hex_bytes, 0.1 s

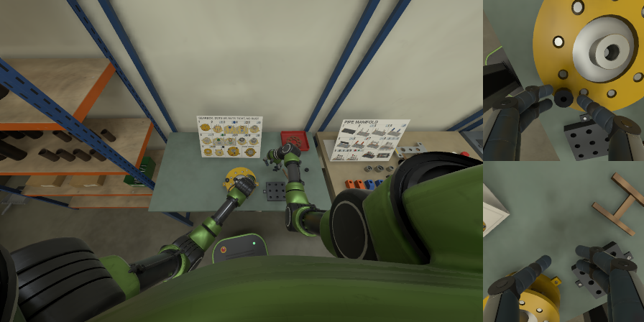R 190 910 481, 0 100 0, 86 0 -51, 34, tips 0 -26 145, 12 25 146, -12 25 147. L 37 922 322, -1 100 0, 39 0 92, 34, tips 0 28 145, 12 -23 146, -12 -23 146. Base. Head -11 60. Camera 1828, 0 87 50, 100 0 0

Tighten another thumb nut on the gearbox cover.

800800800800800800BAB8008008008008008008008008008017FB7FC807801704B7E800800800800800800800800800800800800800800
